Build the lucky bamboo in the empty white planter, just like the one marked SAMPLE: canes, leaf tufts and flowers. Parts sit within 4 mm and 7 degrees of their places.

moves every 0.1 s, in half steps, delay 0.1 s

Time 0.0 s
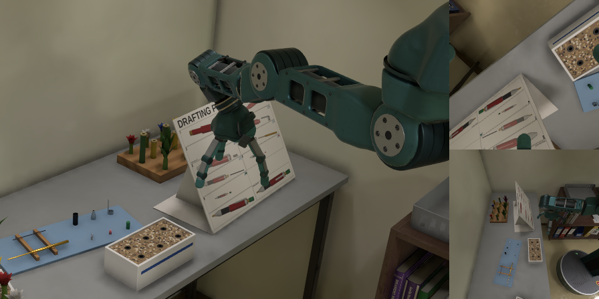C525 R519689617500600500404500528148t500416653i573542653m427542653e535611568

hold
R491502500501496502500
R479508502501490506500
R462514502502482508500
R449518502504476512500e488556481
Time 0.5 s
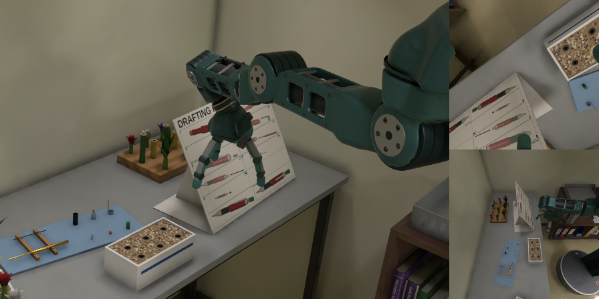C525 R516690618497600500403497523148t500416653i573542653m427542653e534613568

R441518499506470515500e487574475
R442516497506468515500e496576471
R447512489507466514500e495578469
R452508487509466513500e499574464
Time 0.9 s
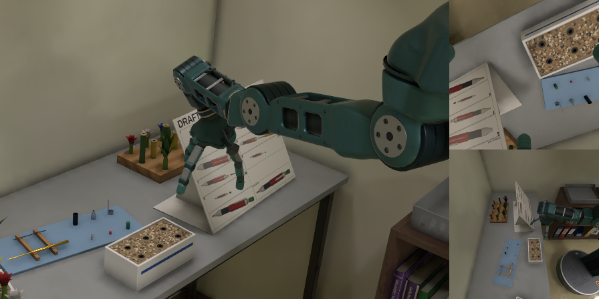C525 R504693617487599502401487501148t500416653i573542653m427542653e532626563

R458504481511466512500
R463500477511466512500
R468496474511466512500
R471492470512466514500
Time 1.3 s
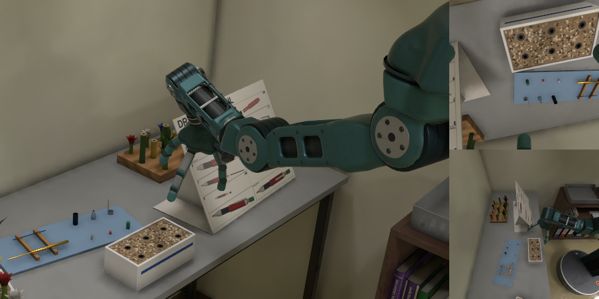C525 R495694613478597505405480476148t500416653i573542653m427542653e532641556

R477490465514466513500
R479488459513466511500
R481486456513466511500
R484484452512466514500
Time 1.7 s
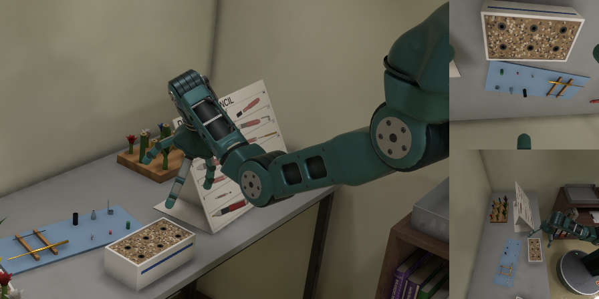C525 R490692606468594507416475451148t500416653i573542653m427542653e534654547

R486482448512466514500
R488480447511466512500
R489480445511466512500
R488480443510466515500
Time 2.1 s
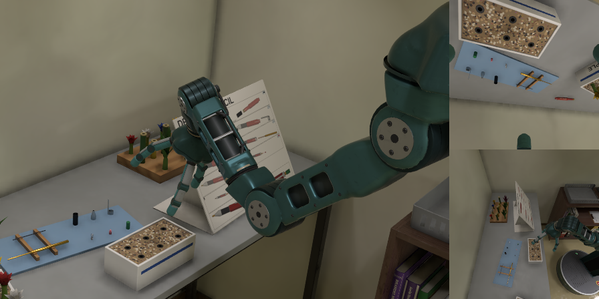C525 R487688595458590506434474430148t500416653i573542653m427542653e538664539

R490480442510466515500
R492478441511466512500
R492478438511466512500
R492476438512468514500
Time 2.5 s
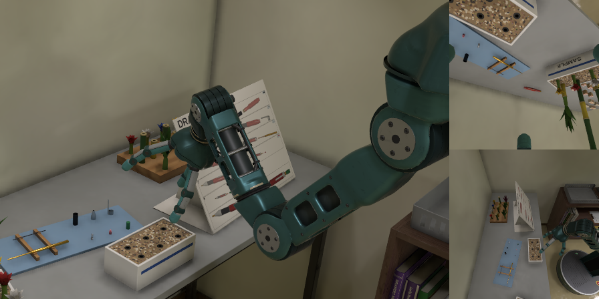C525 R484683582448585502456475414148t500416653i573542653m427542653e542671531

R496478441509470513500
R497480447508472511500
R498484458507478510500
R500488470505484506500
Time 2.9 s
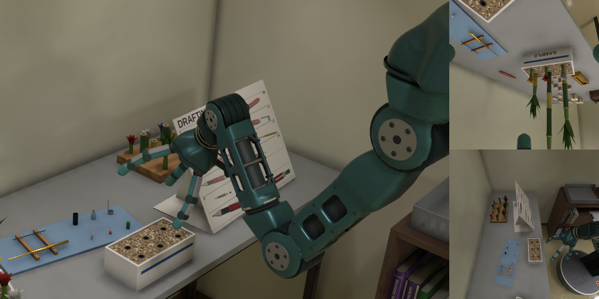C525 R483678570441581497477479405148t500416653i573542653m427542653e546676525

R501494484504490503500
R499498494501496502500
hold
hold
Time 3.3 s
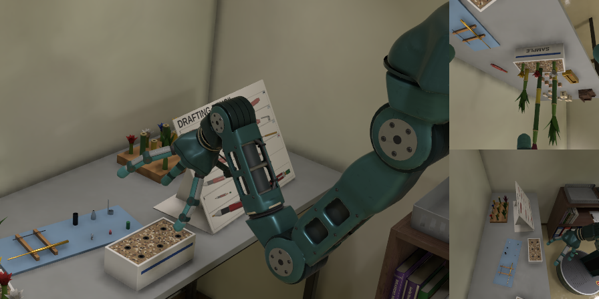C525 R483677567439579495483481403148t500416653i573542653m427542653e548677523

hold
R500494500
R500480500e498482501
R500464500e498464501
R500452500e499454503
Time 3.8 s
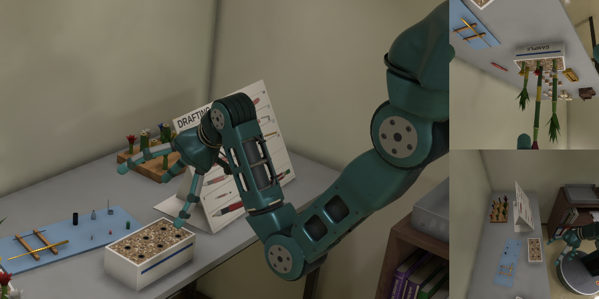C525 R483674567439579495483481403148t500416653i573542653m427542653e548676524

R502450499e497454504
R500454500e499456503
R500462500e502458499
R500476500e508466494
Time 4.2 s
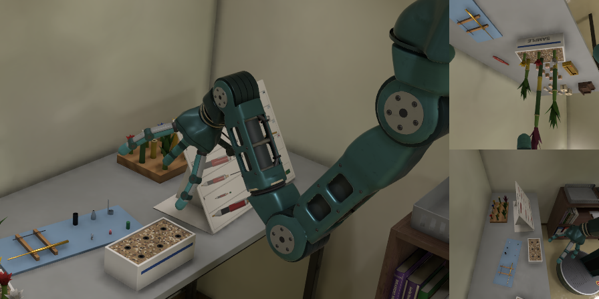C525 R483665567439579495483481403148t500416653i573542653m427542653e547666524

hold
hold
hold
hold
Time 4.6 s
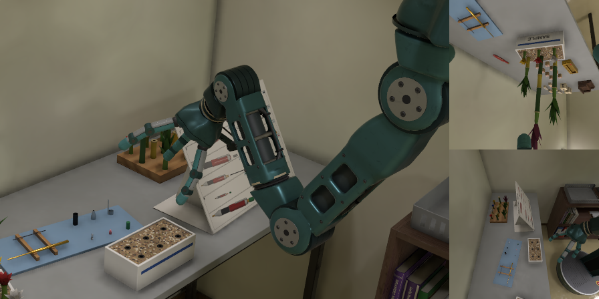C525 R483662567439579495483481403148t500416653i573542653m427542653e548662523

hold
R495500494502496495500t500505500i496498500m504498500
R489502488504494491500t500510500i491495500m509495500
R484502483505492488500t500511500i490494500m510494500
